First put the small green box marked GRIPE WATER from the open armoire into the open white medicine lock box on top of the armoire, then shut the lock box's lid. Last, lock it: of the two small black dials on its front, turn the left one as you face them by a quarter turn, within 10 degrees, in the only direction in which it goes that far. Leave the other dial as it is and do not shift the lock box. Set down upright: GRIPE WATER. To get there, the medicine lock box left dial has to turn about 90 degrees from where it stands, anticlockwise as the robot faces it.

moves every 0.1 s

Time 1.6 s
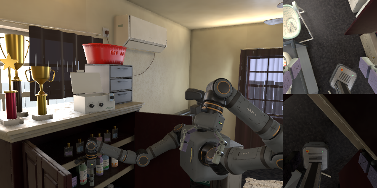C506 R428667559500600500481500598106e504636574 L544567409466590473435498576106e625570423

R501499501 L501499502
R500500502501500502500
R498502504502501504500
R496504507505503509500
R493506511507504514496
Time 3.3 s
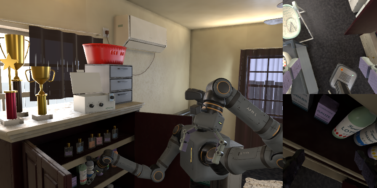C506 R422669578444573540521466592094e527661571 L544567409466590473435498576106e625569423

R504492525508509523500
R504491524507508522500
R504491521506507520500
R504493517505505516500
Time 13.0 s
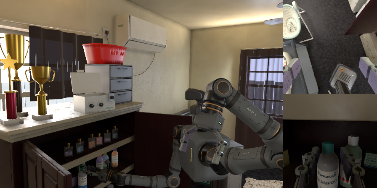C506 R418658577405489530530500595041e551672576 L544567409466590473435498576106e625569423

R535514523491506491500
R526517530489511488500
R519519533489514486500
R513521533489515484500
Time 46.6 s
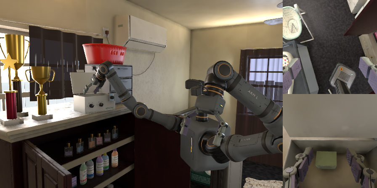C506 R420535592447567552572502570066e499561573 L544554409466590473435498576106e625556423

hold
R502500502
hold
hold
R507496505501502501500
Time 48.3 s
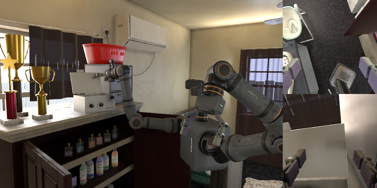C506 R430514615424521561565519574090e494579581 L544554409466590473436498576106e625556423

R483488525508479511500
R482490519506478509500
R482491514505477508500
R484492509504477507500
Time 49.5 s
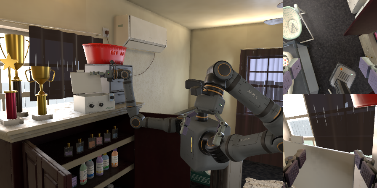C506 R420508621402502519519518597090e496586608 L544553409466590473436498576106e625556423

R501499499
hold
hold
R504498500501499500500
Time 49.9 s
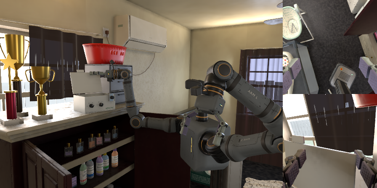C506 R419508621402502519519518597090e496586608 L544554409466590473435498576106e625556423

R507497496502497499500
R512494491503494499500
R517492485504491499500
R523490480504488498500
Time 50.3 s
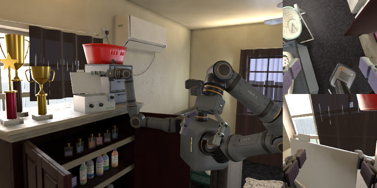C506 R422507619401502515515515598090e496585609 L544554409466590473435498576106e625556423

R528490476504485498500
R531491473503484497500
R533493470502484497500
R533496469499485496500
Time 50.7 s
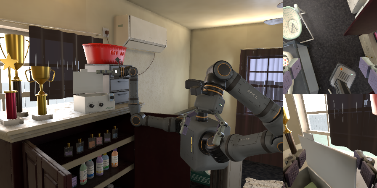C506 R431505610400504498498511599091e497583611 L544553410466590473435498576106e625556423

R533499469496487496500
R532501469493488496500
R531504469490490495500
R530508470487492494500
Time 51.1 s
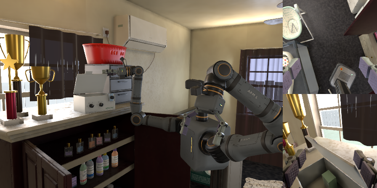C506 R440506601401508485487519597091e497582611 L544553410466590473435498576106e625556423

R529512470484494493500
R528516471481496492500
R525520473479498492500
R521524477477500491500
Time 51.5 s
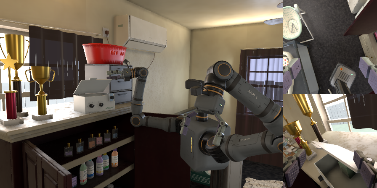C506 R448511593403512480485538591090e497584610 L544554409466590473435498576106e625556423

R517528481476502490500
R512529486477504491500
R509529491479505491500
R505524495484505493500
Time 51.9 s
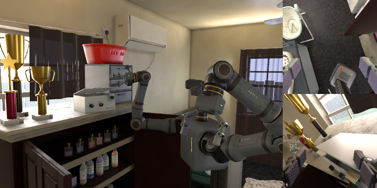C506 R452519588403516480493560580090e496589609 L544554409466590473435498576106e625556423

R504517498488504495500
R502510499
hold
R502502501
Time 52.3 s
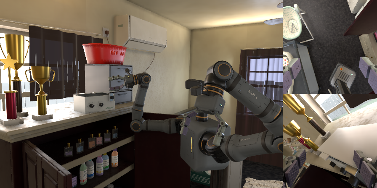C506 R452523587403518482498566575090e497592609 L544554409466590473435498576106e625556423

hold
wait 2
R503497500
R504495498499500500496
R506491495495503503500
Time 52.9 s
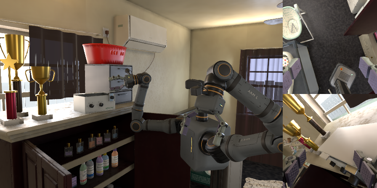C506 R453523587403518481498566575090e496592608 L544554409466590473435498576106e625556423

R506488494490506506483
R507489493485509508500
R507492494482512507477
R507497495480513506500
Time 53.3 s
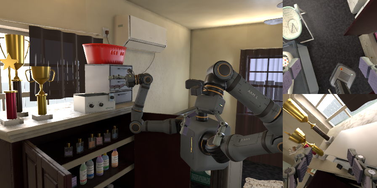C506 R454520585402511486498573568069e495593602 L544554409466590473435498576106e625556423

R508500496479513505487
R508502497479513504500
R509504499478513503486
R510505499478513503500
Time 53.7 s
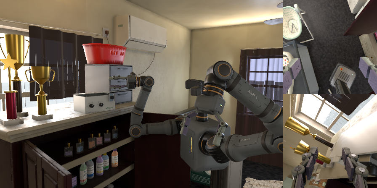C506 R456520583400504499503587549046e494596589 L544554409466590473435498576106e625556423

R511506499478512502500
R512507499478512502500
R512509499477511501500
R513509498478511501500
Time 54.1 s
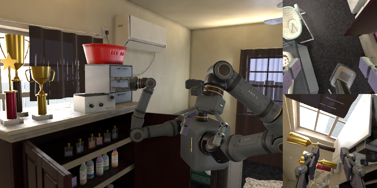C506 R459522583401503510506596527043e495598574 L544554409466590473435498576106e625556423

R513509498480510501500
R513507497485508501500
R511504496490506501500
R508502498
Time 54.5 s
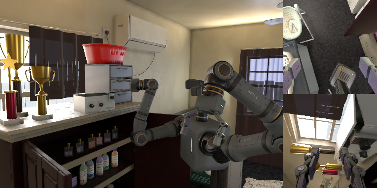C506 R462524581402504517506599510043e499600560 L544554409466590473435498576106e625556423

R505501499497502500500
hold
hold
hold
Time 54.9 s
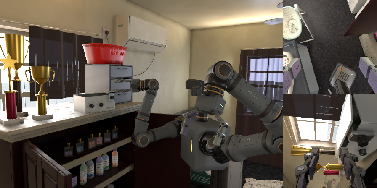C506 R463525580402505519506600506043e501600556 L544554409466590473435498576106e625556423

hold
hold
hold
hold
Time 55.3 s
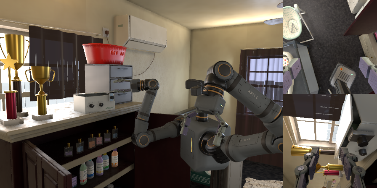C506 R463525580402505519506600506043e501600556 L544554409466590473435498576106e625556423

R501498502
hold
R501499502
hold
hold
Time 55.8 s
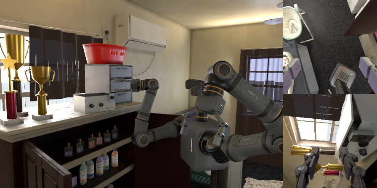C506 R463525580402505519506600506043e501599556 L544554409466590473435498576106e625556423

hold
hold
R501504502e500505500 L501504502e499505500
R501512502e500513500 L501512502e499513500
R501522502e501524500 L501522502e498525497
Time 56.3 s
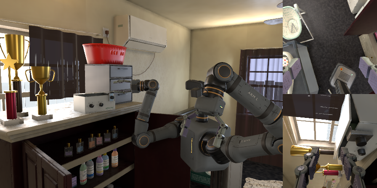C506 R463527580402505519506600506043e501601556 L544556409466590473435498576106e625557423

R501531502e502532498 L501531502e495536492
R501533501e502534498 L501533501e495538493
R501533501e501534499 L502533501e497536495
R502531501e501533499 L502531501e498533498
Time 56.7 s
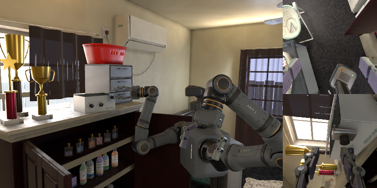C506 R463535580402505519506600506043e502610556 L544564409465590473436498576106e623568421

R502529502e500530501 L502528502e501527502
R502522503e498523503 L502521503e505516509
Le505507509
hold
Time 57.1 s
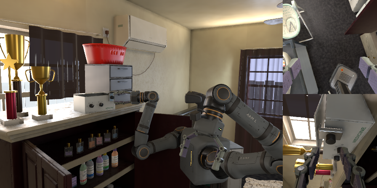C506 R463543580402505519506600506043e501618556 L544572409466590473435498576106e625574423

hold
hold
hold
R500500502
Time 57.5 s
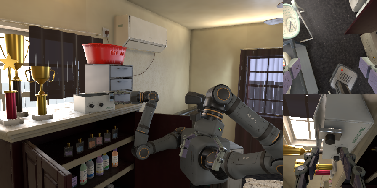C506 R463543580402505519506600506043e501618556 L544572409466590473435498576106e625574423

R498500505
R495500509
R492500512
R490500513
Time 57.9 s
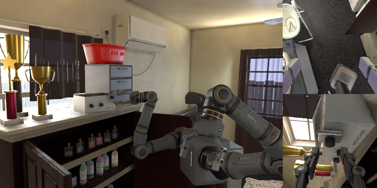C506 R462543581402505519506600506043e500618560 L544572409466590473436498576106e625574423

R490500513
R492500511
R495500508
hold
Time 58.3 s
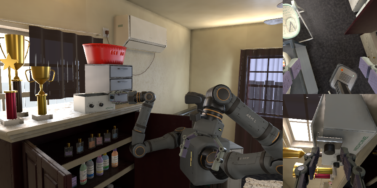C506 R458544585402505519506600506043e497619567 L544572409466590473436498576106e625575423

R500499504
R501499503
hold
hold
R501500502500499500474
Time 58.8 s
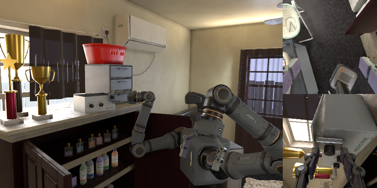C506 R458544585402505519506600506043e497619569 L544572409466590473435498576106e625575423

hold
hold
R501499502
hold
